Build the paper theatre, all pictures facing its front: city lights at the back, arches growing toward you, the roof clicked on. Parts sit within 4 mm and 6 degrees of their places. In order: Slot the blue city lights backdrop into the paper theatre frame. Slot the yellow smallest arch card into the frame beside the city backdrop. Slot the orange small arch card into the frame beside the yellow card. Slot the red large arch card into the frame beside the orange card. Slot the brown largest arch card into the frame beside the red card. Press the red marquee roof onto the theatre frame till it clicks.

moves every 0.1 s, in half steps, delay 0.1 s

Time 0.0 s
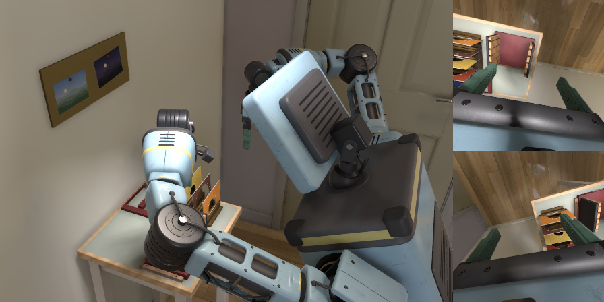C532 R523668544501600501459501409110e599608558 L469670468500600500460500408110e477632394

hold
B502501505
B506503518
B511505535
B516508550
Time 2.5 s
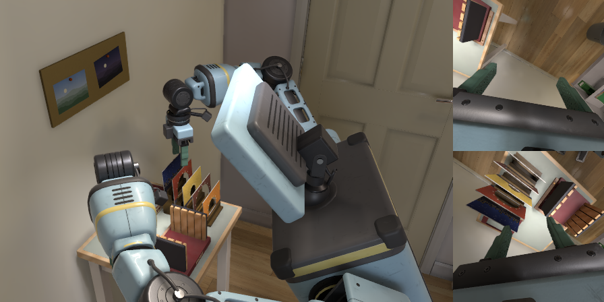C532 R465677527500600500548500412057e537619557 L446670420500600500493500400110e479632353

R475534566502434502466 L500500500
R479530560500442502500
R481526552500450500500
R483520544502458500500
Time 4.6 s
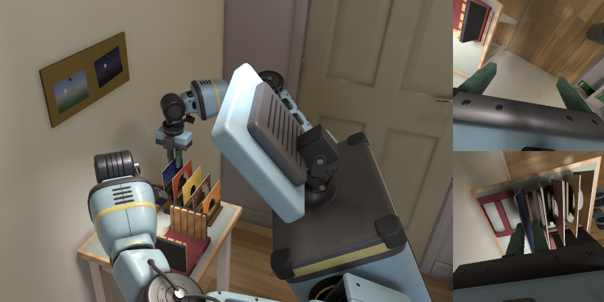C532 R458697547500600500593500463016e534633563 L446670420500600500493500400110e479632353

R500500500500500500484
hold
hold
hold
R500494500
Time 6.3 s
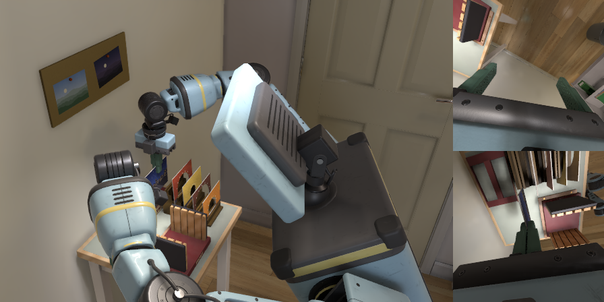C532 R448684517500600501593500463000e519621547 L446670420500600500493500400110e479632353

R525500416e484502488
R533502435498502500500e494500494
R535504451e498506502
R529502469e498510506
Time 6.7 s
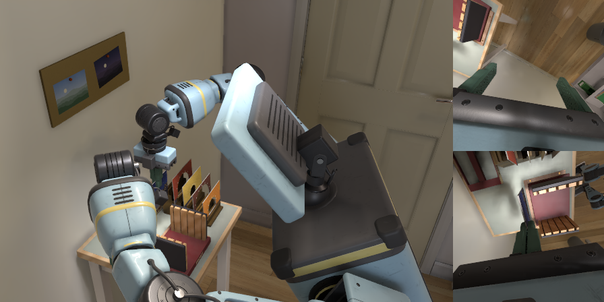C532 R452684498500600500593500462000e515621543 L446670420500600500493500400110e479632353

R518502480
R510502488
hold
hold
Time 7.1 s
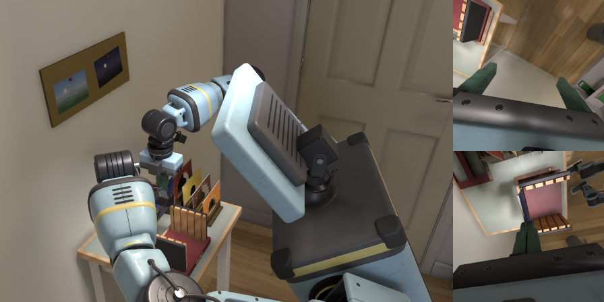C532 R456685493500600500593500462000e515622544 L446670420500600500493500400110e479632353

hold
R500504500
R500510498502498498500
R500514498
R500514498
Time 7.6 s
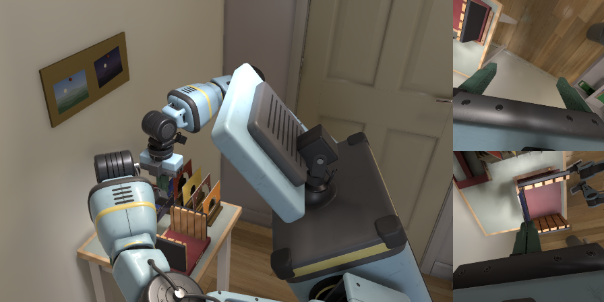C532 R456686493500600500593500463000e514622544 L446670420500600500493500400110e479632353

R502514500
R500516502
R500520500
R500526500
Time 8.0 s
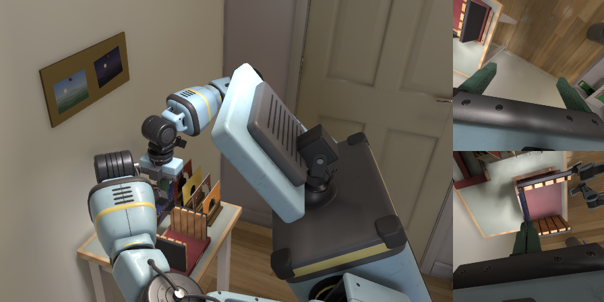C532 R456689493501600501593499463000e514623544 L446670420500600500493500400110e479632353

R500536500
R500542500
R500550500
R500554500
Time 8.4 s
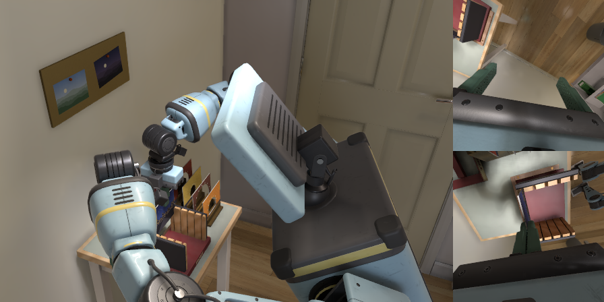C532 R456696493501600501593500463000e512625544 L446670420500600500493500400110e479632353

R500554500
R502550500
R502544502e490532508
R500532502e492536512
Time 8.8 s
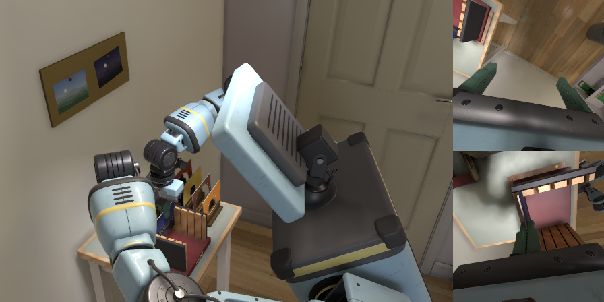C532 R456708493501600501593500463000e509629544 L446670420500600500493500400110e479632353

R500524502e494526508
R500514500
R500508500
hold
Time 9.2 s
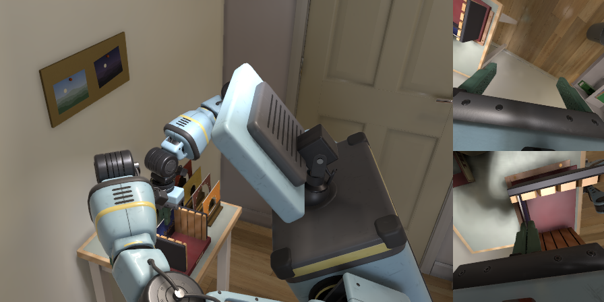C532 R456714493501600501593500463000e508635546 L446670420500600500493500400110e479632353

hold
hold
R500500500500500500515
hold
R500498500
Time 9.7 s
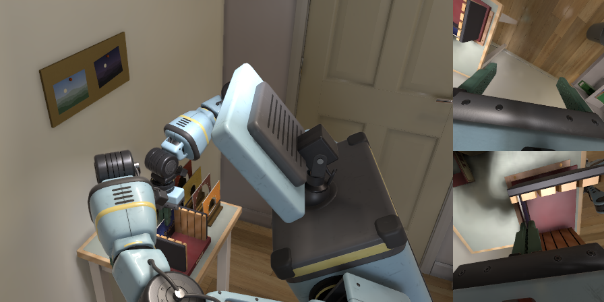C532 R457714493501600500593500463009e508635546 L446670420500600500493500400110e479632353

R500494500
R500486500
R500478500
R502466506
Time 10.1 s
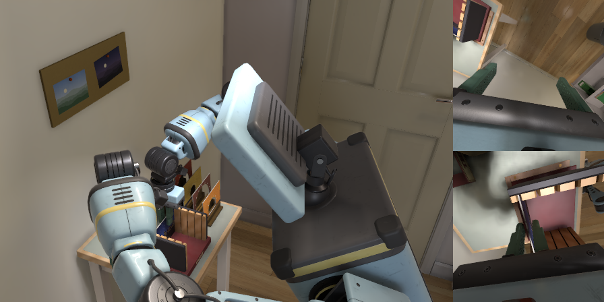C532 R457712493501600500593500463015e509634546 L446670420500600500493500400110e479632353

R506458516
R513462540
R523472564
R531478583
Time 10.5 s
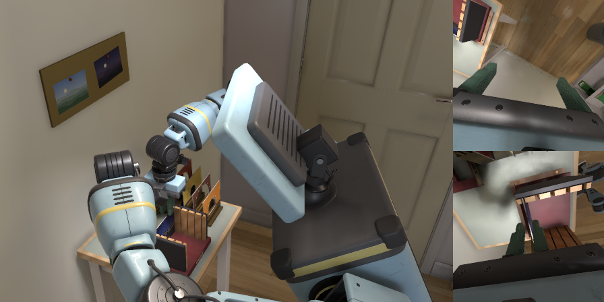C532 R458704497500600500593500463015e513631549 L446670420500600500493500400110e479632353

R532480595
R534482599e573528557
R534486599
R532492593
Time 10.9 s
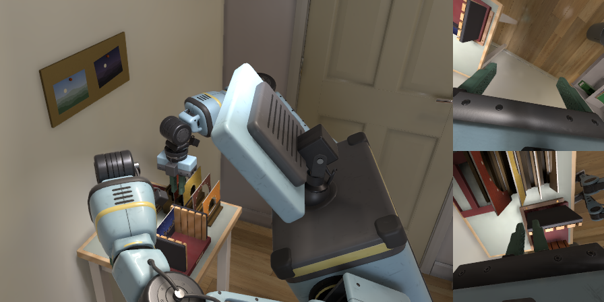C532 R465699517500600500593500463015e529635561 L446670420500600500493500400110e479632353

R530496585502500502500
R525498568
R519502552
R511504536
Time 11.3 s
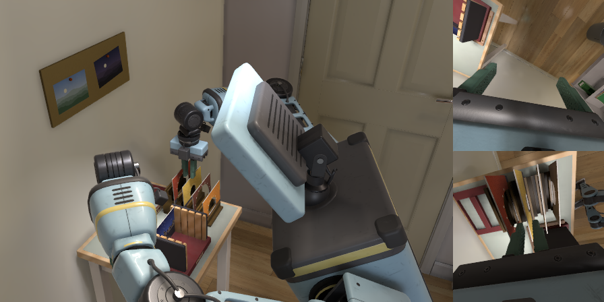C532 R472698535499600500593501463015e543642569 L446670420500600500493500400110e479632353

R506504520
R502502508
R500500502
hold
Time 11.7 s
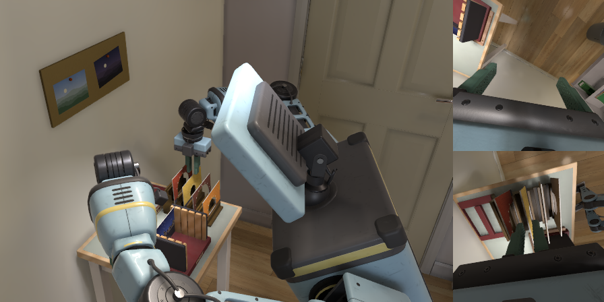C532 R474699541500600501593501463015e546644570 L446670420500600500493500400110e479632353

hold
R500510502
R500520502
R500530502
R500534500
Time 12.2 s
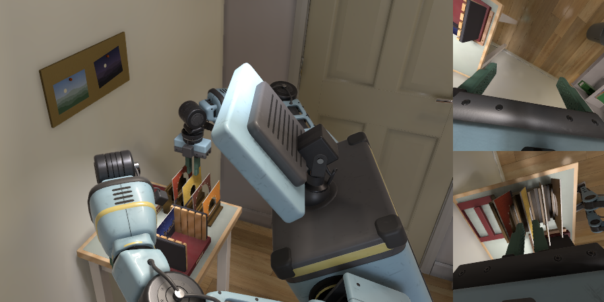C532 R474701541500600501593501463015e546645571 L446670420500600500493500400110e479632353

R504528498
R508518496
R506510498
hold
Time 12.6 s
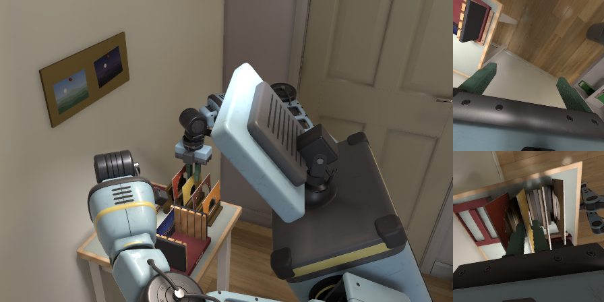C532 R475707541500600501593501463015e546646571 L446670420500600500493500400110e479632353

hold
R500500500500500500485
hold
hold
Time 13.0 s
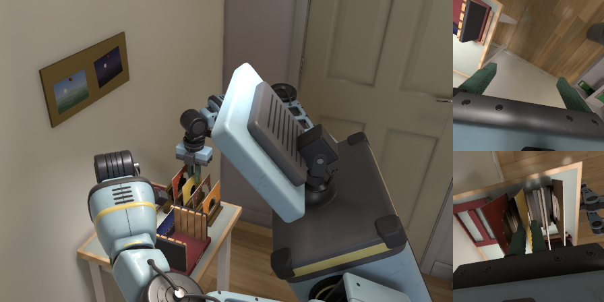C532 R475707541500600501593501463004e547647571 L446670420500600500493500400110e479632353

hold
R498498500
R498490500500500500500
R498480500
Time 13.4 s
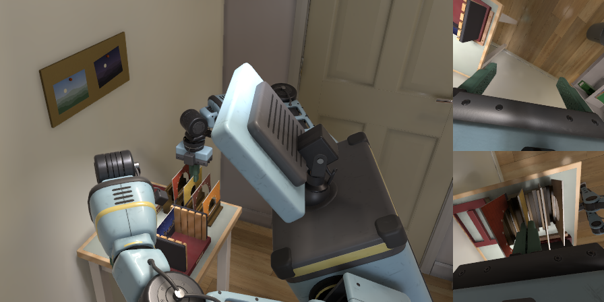C532 R475707541500600501593500463001e546647571 L446670420500600500493500400110e479632353

R498462498
R498446494
R494434476e488478492
R489430454e472468484
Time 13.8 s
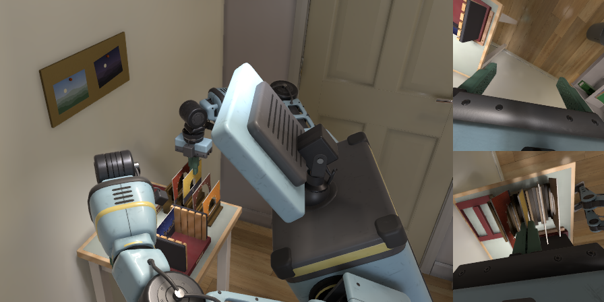C532 R475697540500600500593500463001e546644570 L446670420500600500493500400110e479632353

R485434438
R481440426
R478454416
R478470410
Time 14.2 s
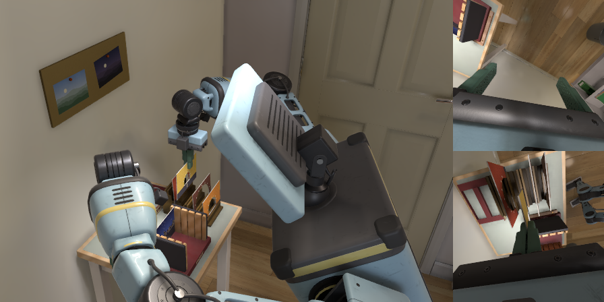C532 R471683525500600501593501463001e539635566 L446670420500600500493500400110e479632353

R478486406
R478500406
R478510414e443480453
R481514424e449488457
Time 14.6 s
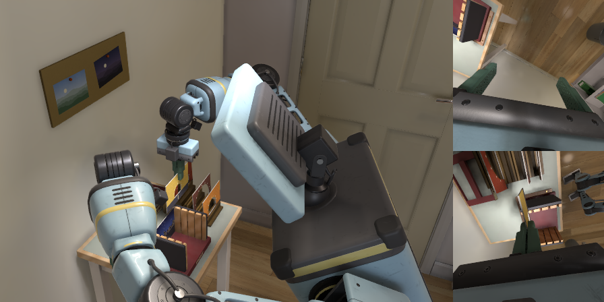C532 R466681504500600501593501463001e527625555 L446670420500600500493500400110e479632353

R485516440500500500500e459492463
R489514454
R493510470
R496506482
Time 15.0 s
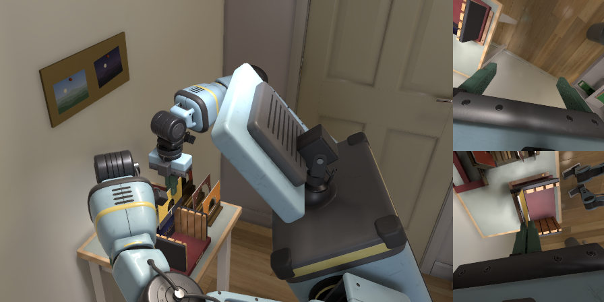C532 R462685492500600502593500463001e517623547 L446670420500600500493500400110e479632353

R498504492
hold
hold
hold
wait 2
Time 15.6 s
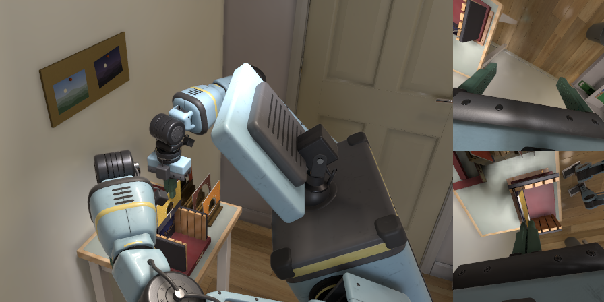C532 R462685490500600501593501463001e516623546 L446670420500600500493500400110e479632353

hold
R500500502
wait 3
R502506500498500498500
R502514500
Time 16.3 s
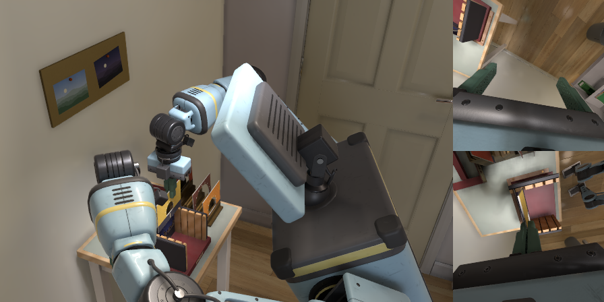C532 R462685490500600501593500463001e516623546 L446670420500600500493500400110e479632353

R502518500
R500518500
R500520500
R500526500
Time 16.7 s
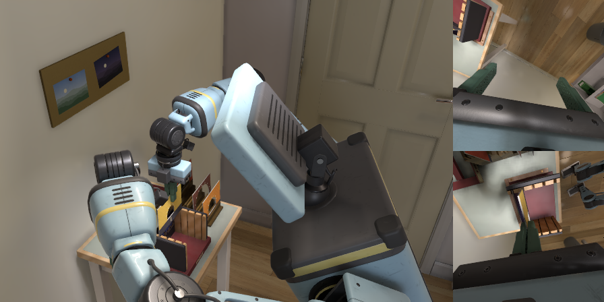C532 R462689491501600500593499463001e515624546 L446670420500600500493500400110e479632353

R500534500
R500542500
R500550500
R500554500
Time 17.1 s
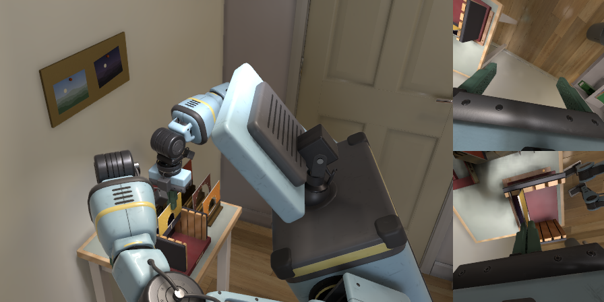C532 R462698491501600500593499463001e514626547 L446670420500600500493500400110e479632353

R500554500
R502550500498500500500
R502542500
R500534502
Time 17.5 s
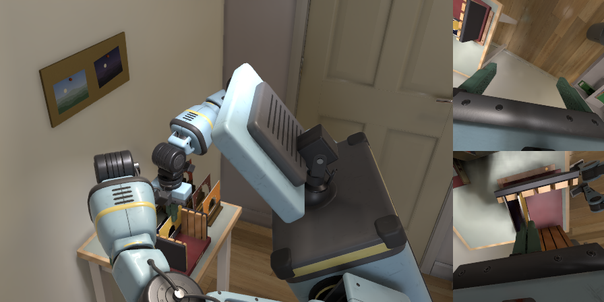C532 R462709491501600500593499463001e511631547 L446670420500600500493500400110e479632353

R500522500
R500514500
R500508500
hold
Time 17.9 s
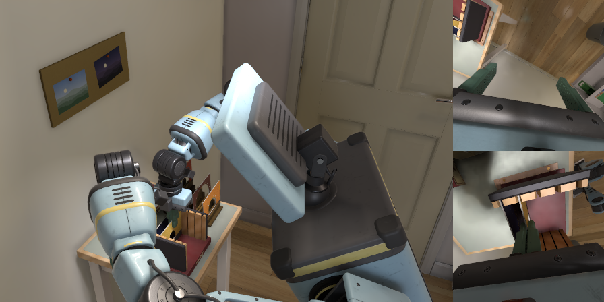C532 R462714491501600500593499463001e510633547 L446670420500600500493500400110e479632353

hold
R500500500500500500515
hold
R500498500
R500494500
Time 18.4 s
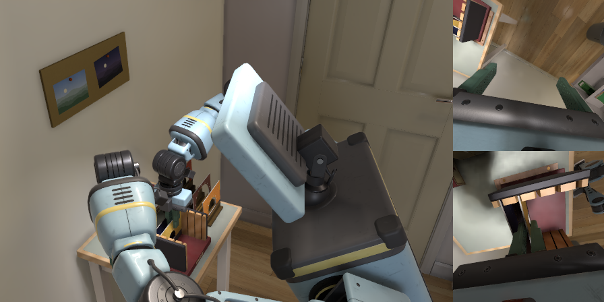C532 R462714491501600500593499463016e510633546 L446670420500600500493500400110e479632353

R500486500
R500478502
R504466506e514494510
R512456516
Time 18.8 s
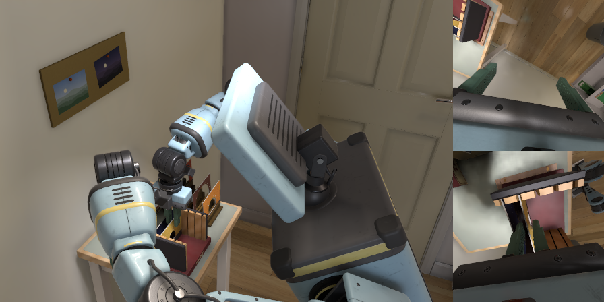C532 R462711491501600500593499463016e511631547 L446670420500600500493500400110e479632353

R527462536
R543474557
R555484573
R561488583
